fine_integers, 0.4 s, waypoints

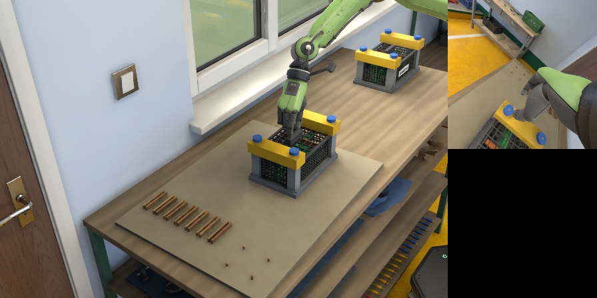R 573 -501 240, 0 0 -100, 98 20 0, 24, tips 15 19 124, 15 74 125, 6 43 74, -10 40 66. Base. Camera 1661 199 1037, -62 -55 -55, -64 77 -6
57273,-50095,24005,-19873,-24320,55,2448,1505,1928,12439,1507,7435,12524,629,4319,7402,-1021,4038,6615,0,0,0

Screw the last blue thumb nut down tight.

57136,-50212,17011,-23369,-21015,19,2418,1454,1928,12439,1503,7439,12522,628,4320,7414,-1023,4037,6625,1,0,-5
